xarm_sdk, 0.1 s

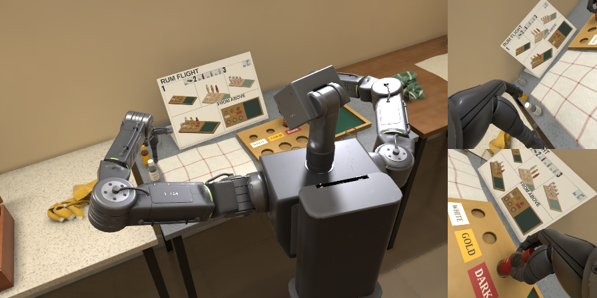R 660 -115 77, 1 1 -100, 77 64 1, 25, tips 13 20 104, 20 58 105, 6 57 105, -9 35 47, -18 35 43. L 394 415 220, 0 0 -100, -100 0 0, 81, tips 13 11 103, 20 -89 104, 5 -90 105, -8 -34 56, -18 -33 50. Base. Camera -596 297 991, 77 -8 -64, -18 -98 -9
right.set_servo_cartesian([659.7, -115.4, 77.4, 179.2, 0.1, 130.0])
right.set_gripper_position(263)
right.move_thumb(13.0, 19.9, 104.3)
right.move_index(20.1, 57.5, 105.4)
right.move_middle(5.6, 57.3, 105.3)
right.move_ring(-8.8, 35.2, 47.4)
right.move_little(-18.1, 34.7, 42.7)
left.set_servo_cartesian([394.0, 415.3, 220.0, 179.9, -0.1, -90.0])
left.set_gripper_position(850)
left.move_thumb(12.7, 10.6, 103.2)
left.move_index(19.8, -88.9, 104.3)
left.move_middle(5.3, -89.5, 105.2)
left.move_ring(-8.5, -33.8, 55.8)
left.move_little(-18.1, -33.2, 49.9)
base.move(0.0, 0.0, 0.0)

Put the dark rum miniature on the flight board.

right.set_servo_cartesian([659.8, -115.4, 75.0, 179.3, 0.1, 130.1])
right.set_gripper_position(109)
right.move_thumb(14.0, 28.9, 102.3)
right.move_index(19.1, 53.5, 104.4)
right.move_middle(5.6, 52.3, 104.2)
right.move_ring(-9.0, 35.4, 47.2)
right.move_little(-17.6, 33.9, 43.2)
left.set_servo_cartesian([404.0, 419.1, 212.2, 179.9, 0.0, -90.0])
left.move_thumb(12.7, 5.6, 104.2)
left.move_index(19.8, -80.9, 105.3)
left.move_middle(5.3, -83.5, 105.3)
left.move_ring(-8.5, -33.9, 55.7)
left.move_little(-17.9, -33.2, 49.9)
